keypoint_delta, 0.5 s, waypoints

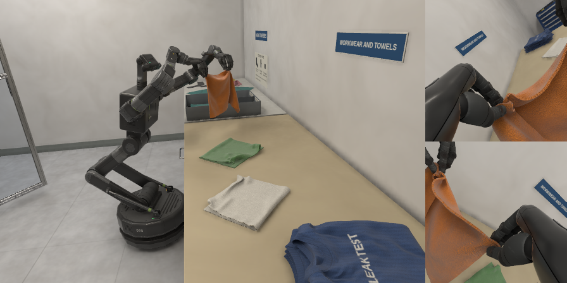R -65 265 1750, 42 91 -1, 91 -42 -1, 0, tips 15 37 125, 20 52 126, 4 51 127, -13 47 122, -28 49 110. L 76 266 1929, 24 85 -47, -38 53 76, 2, tips 16 -35 125, 18 -53 126, 4 -53 126, -12 -47 122, -28 -49 109. Base. Camera 1458, -2 37 93, 100 6 0

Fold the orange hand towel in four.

R527552492494502499495502499t502523491i500488495m501491496r500501500l500500500 L523553491502499497499504504t502476491i502516494m500507496r499500500l500499500 B500500500
